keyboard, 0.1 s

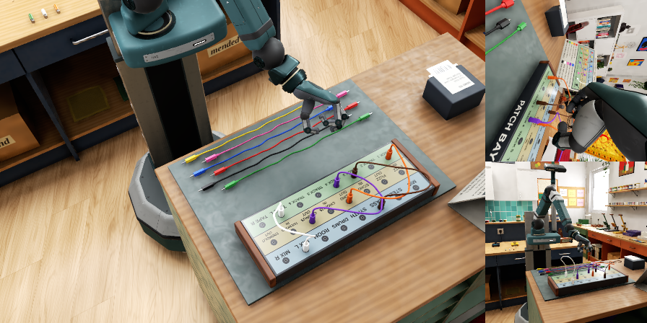R 127 966 758, 7 71 -70, 100 -4 6, 13, tips 17 27 107, 17 67 107, 6 43 74. Base. Camera 1147, -6 81 58, 100 7 0

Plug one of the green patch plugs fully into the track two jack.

> d2 r1 w22 i6 e3 l3
